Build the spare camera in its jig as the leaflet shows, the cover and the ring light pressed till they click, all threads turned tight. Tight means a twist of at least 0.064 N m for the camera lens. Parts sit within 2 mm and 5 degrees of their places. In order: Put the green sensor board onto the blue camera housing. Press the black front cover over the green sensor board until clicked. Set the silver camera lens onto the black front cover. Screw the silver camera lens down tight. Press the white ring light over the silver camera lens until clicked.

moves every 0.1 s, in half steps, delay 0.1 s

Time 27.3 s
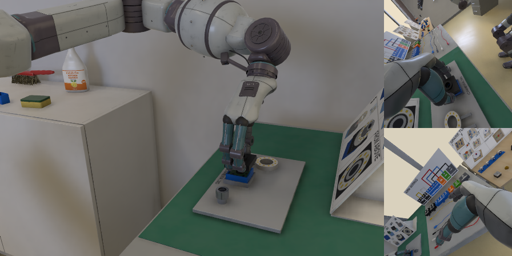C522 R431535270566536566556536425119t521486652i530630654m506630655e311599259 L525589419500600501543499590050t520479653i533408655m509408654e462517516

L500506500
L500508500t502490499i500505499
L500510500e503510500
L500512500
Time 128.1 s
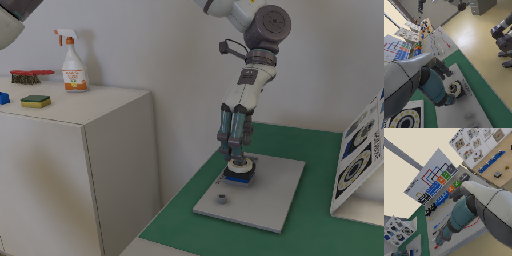C522 R431535270566536566556536425119t521486652i530630654m506630655e311599259 L526581419504600500543498590063t521484653i534401655m508401654e463454470

L493450500496480475500t500510500i499489500m501489500e423474562
L494458501496478472500e422482567
L494464501493478472500
L494464501493478472500
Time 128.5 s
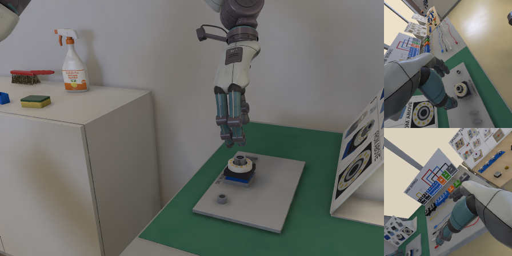C522 R431535270566536566556536425119t521486652i530630654m506630655e311599259 L525571419522598500529493595085t521495653i533389655m509389654e449448481

L494468501492480474500
L496472499494484478500
L497478498493488482500
L498486499497492488500
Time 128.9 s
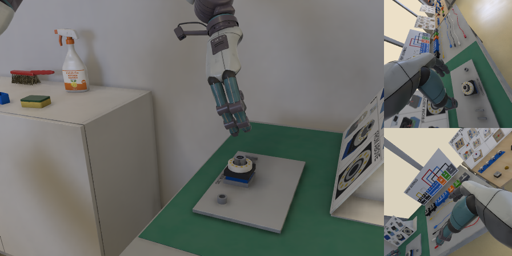C522 R431535270566536566556536425119t521486652i530630654m506630655e311599259 L525564419537593499515495599086t521495653i533388655m509389654e436445489

L500492500497496490500
L500496500
L500498500
hold
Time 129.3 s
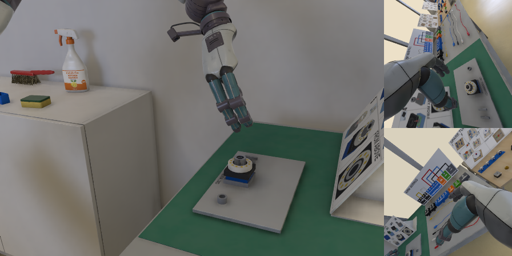C522 R431535270566536566556536425119t521486652i530630654m506630655e311599259 L525563419543591499512496599086t521495653i533388655m509389654e432445493

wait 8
L500500500500498500500
hold
hold
hold
hold
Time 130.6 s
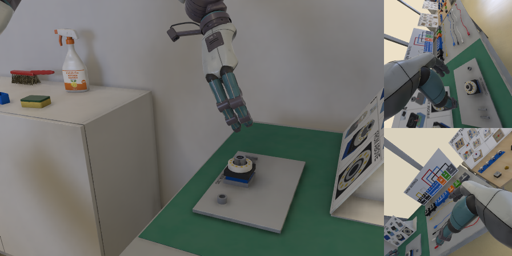C522 R431535270566536566556536425119t521486652i530630654m506630655e311599259 L525563419542591499512496599086t521495653i533388655m509389654e432445493

done
